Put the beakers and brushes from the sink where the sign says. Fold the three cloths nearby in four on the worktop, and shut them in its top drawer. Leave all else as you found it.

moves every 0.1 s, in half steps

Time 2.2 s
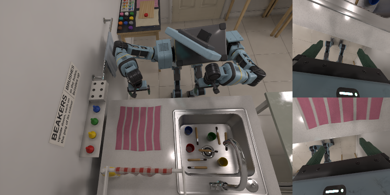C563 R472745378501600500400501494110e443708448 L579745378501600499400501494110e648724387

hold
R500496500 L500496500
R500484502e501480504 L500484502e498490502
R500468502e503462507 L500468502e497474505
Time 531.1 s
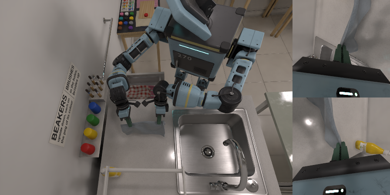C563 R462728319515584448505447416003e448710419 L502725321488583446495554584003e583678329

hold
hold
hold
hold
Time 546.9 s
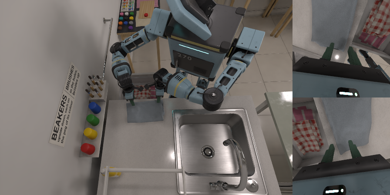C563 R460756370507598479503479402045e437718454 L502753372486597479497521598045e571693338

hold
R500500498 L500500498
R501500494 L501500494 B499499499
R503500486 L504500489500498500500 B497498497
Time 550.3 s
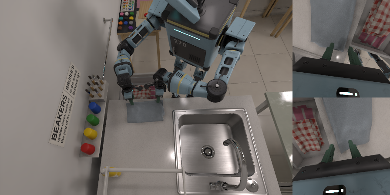C563 R459756371507598480502480402045e450718457 L501753373486597480498520598045e577692349

R498506500508500500500 L504508501508500500503
R498510500513500499497 L504512499510498500500
R498514500515500499494 L506514499515498499495
R498516502516500501500 L506514501517500497500
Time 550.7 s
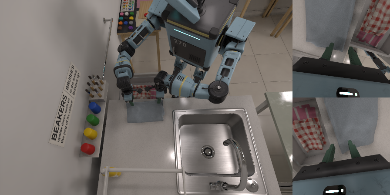C563 R459758371507599490502489401042e452716454 L503755373487598489498511599042e580694348

R498514502516500501500 L506514501516500499500
R496514501515500499500 L506516501515500499500
R498516502513500499500 L506518501513498499500
R498520502 L504520501508498500500
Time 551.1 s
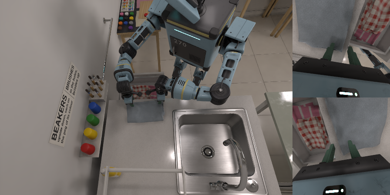C563 R459761371507600499502499400042e455715449 L504758373488599498497502600042e582698347

R500520500 L502520500504500499500
R500518500502500500500 L500516500
R500512500 L500512502
L500506500
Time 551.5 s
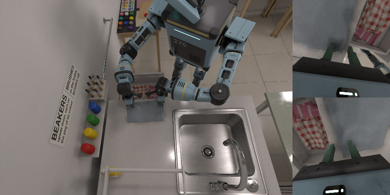C563 R459765371507600501503501400042e456716448 L504762373488599500497500600042e583700348

R500502500
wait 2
R500504500 L500504500
R500506500 L500506500
R500506500 L500508500
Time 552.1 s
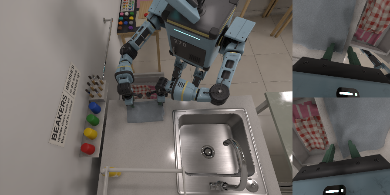C563 R459766371507600501502501400042e456716448 L504763373488599500497500600042e583700348

R500506500 L500506498
R500506500 L500506500
R500506500 L500506500
R500506500 L500508500
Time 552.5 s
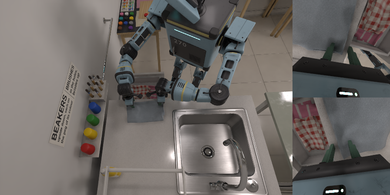C563 R459767371507600501502500400042e456717448 L504764373488599500497500600042e583701348

R500508500 L500508500
hold
hold
hold
hold
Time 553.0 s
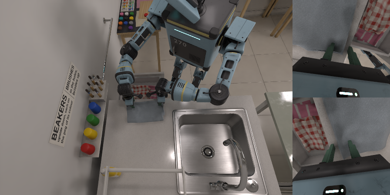C563 R459767371507600500502500400042e456717448 L504765373488599499497500600042e583702348

R500504500500500500495 L500502500500500500495
hold
hold
R500504500
R500504500502500500496 L500502500502500500495
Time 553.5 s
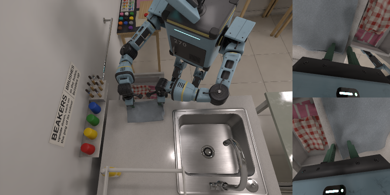C563 R459767371507600500502500400037e456717448 L504765373488599499497501600037e583702348

L500502498
R498504500
hold
hold
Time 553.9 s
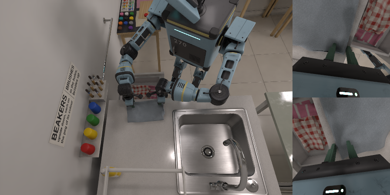C563 R459767371507600500503500400033e456717448 L504765373488599500497500600032e583702348

R500504500500500500495 L500502500500500500496
hold
L500502500
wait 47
R500504500502500498495 L500502500500500500495
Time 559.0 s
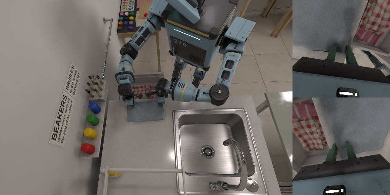C563 R459767371507600500503499400028e456717448 L504765373488599499497500600028e583702348

hold
L500502498
hold
hold
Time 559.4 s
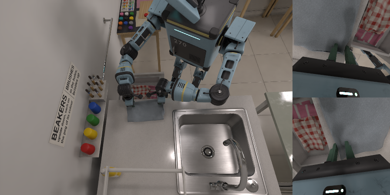C563 R459767370507600500503500400023e457717448 L504765373488599499497500600023e583702348

R500504500500500500495 L500502500500500500495
hold
R498504500
R498504500502500500496 L500502498500500500495
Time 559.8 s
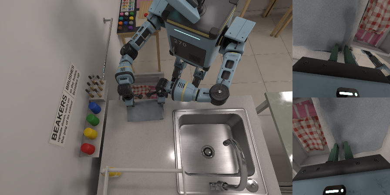C563 R459767370507600500503499400018e457717448 L504765373488599499497500600018e583702348

hold
R500504500502500500497
hold
hold
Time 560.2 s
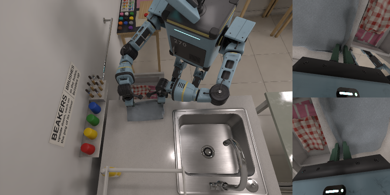C563 R459767370507600500503500400012e457716447 L504765373488599499497501600014e583702348

R500504500500500500497 L498502498500500500496
hold
L500502500502500500497
R498506500500500498497
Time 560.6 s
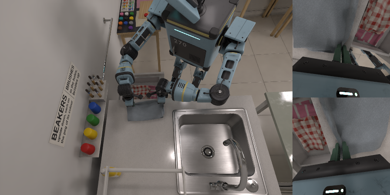C563 R459767370507600500503500400008e457716447 L504765373487599500497500600005e583702348

R498506498 L500504498
hold
hold
R500504500502500500497 L500504498500500498497
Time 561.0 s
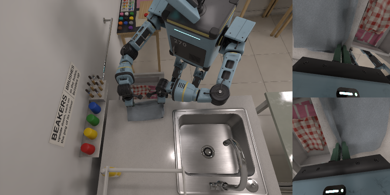C563 R459767370508600500503500400007e457716447 L504765372487599500497500600003e584702348

R500504498502500500504
R498506498
hold
hold
L498504498500500500504
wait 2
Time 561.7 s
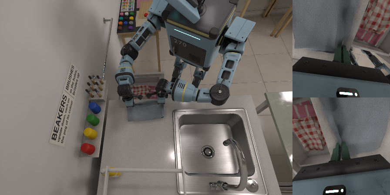C563 R459767369507600500503500400007e457716446 L504765372488599500497500600003e583702348

L500504500
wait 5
R498500500498500502500 L500498498498500500500
R498492500 L500490498496500499500
R500484502496500499500 L498482498494498501500
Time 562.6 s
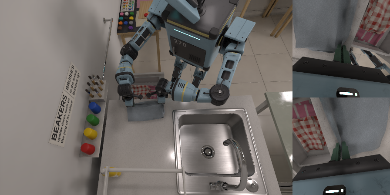C563 R458767369507600499503499400007e457716447 L504764372488599499497501600003e583701348

R500476500494498499500 L498476500494498501500
R502474500492498500500 L500472500494498501500
R502472500492498500500 L500472500494498499500e494474499
R500472502494498499500 L500472498492500498500
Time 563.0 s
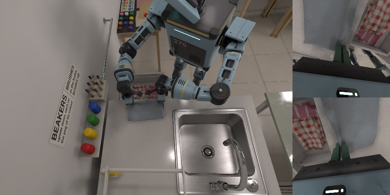C563 R459761369507600494504494400007e454716450 L504758372488599494496506600003e582697347

R500470502494500499500 L500470498492500498500
R499464504494502501500 L500464500492500498500
R499460504494502501500 L498460502492500498500
R499458504492500500500 L497458503492502498500
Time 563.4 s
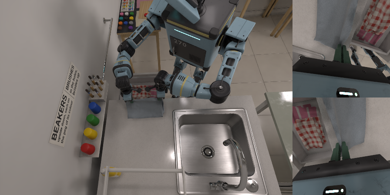C563 R458754370507599490504489401007e452714452 L504752372489599489496511599003e581692347

R499458506491500502504 L497456503492502498500
R498456508493502503500 L497456503492502498500
R501454506494502501500 L499456504493502496500
R499456506494502501500 L500456502493500496500
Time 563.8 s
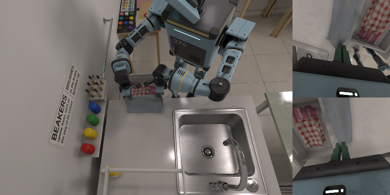C563 R458743371505598483503483402007e449711454 L504741373490598482498518598003e578686348

R499456506492502500500 L497456503492500498500
R498458508492502500500 L497456503492502498500e491466506
R498460512493502503500 L498460508492502498500e490466508
R495470523494502501500 L494468517494502499500
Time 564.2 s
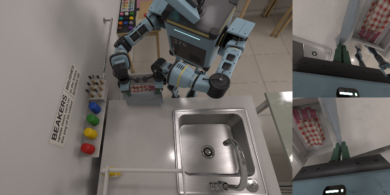C563 R457734373504597477501477403007e447709457 L503732374491597477499523597003e576679350

R493480533496502501500 L491478531494502499500
R490492545496502499500 L489488543
R489494551496500499500 L488492548496500499500
R489496553496500499500 L487494550496500501500
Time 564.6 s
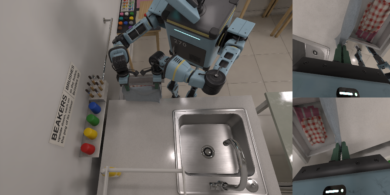C563 R455731382504596473500473404007e443710466 L501728382492596474500526596003e570677354

R487494552 L487494552496502501500
R489496553498500500500 L487494550496502499500
R489496551496500499500 L488496548496500499500
R491498541 L489496541496500501500
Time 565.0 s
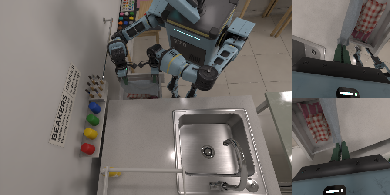C563 R453730393504595470500470404007e439712477 L498727393491595471500530596003e562676360

R492498529498502500500 L491496531
R497500514 L497498516
hold
R500500500
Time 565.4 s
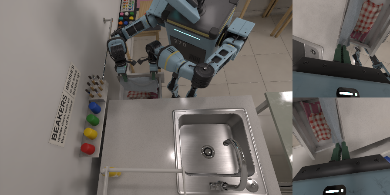C563 R452729397504595469499469405007e438712482 L497726397491595469500531595003e560675362

hold
hold
hold
hold
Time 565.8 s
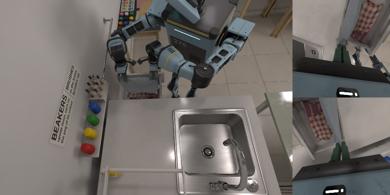C563 R452729397504595469499469405007e438712482 L497726397491595470500531595003e560675362

hold
hold
hold
hold
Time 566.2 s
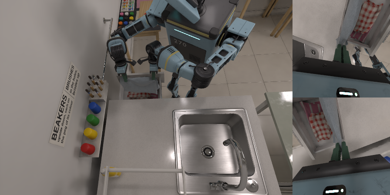C563 R452729397504595469499469405007e438712482 L497727397491595470500531595003e560675362

hold
hold
hold
hold
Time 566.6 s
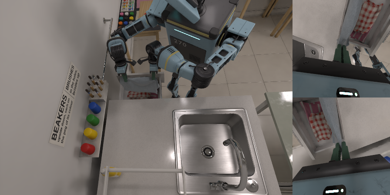C563 R452729397504595469499469405007e438712482 L497727397491595470500531595003e560675362

hold
hold
hold
R498508500 L498510500
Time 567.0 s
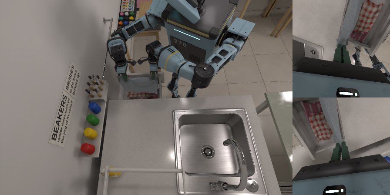C563 R452729397504595469499469405007e438712482 L497727397491595470500531595003e560675362

R497520497498500502500 L497520497498500500500
R495532497 L495532497
R495540497 L495540497498502500500e495512503
R495544497498498500500 L495544497498502500500
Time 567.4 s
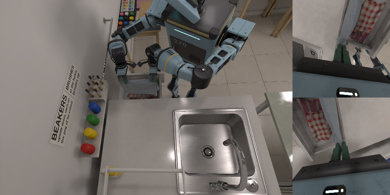C563 R451735396503595468499468405007e439715483 L496733396491595469501532595003e559678363

R495544497 L493544494496500501500
R493544496496500501500 L493544494
R493544494 L495542497498500500500
R495542495 L495542495498500500500
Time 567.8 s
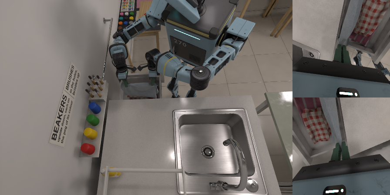C563 R449745395503594466500466406007e440719487 L495742395491594467501533594003e558683363

R495540495498500500500 L495542495498500500500
R496538491496500501500 L496538491496500499500
R498532489494500501500 L498534489495500497500
R501528488494500501500 L499528487495498497500
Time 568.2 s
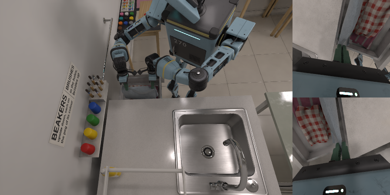C563 R448753394503593464500464407007e441722488 L494751393492593464501536593003e557687364

R499528485494500501500 L501528486495498497500
R499528484 L501528486495498497500
R499526485496500499500 L501526486495500497500
R501520488494500499500 L499520487495500497500
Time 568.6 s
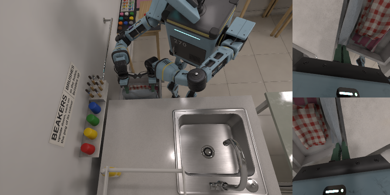C563 R448759391503592461500461408007e443725488 L494757390495592461501539592003e556690365

R500516492 L500516492
hold
L500502500
R500500500 L500500500
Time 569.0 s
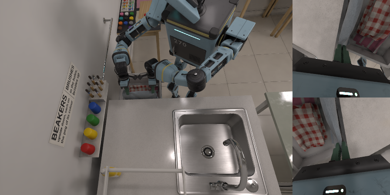C563 R448761389503591459500459409007e443726488 L494759389496591459501541591003e556691366

hold
hold
hold
hold
hold
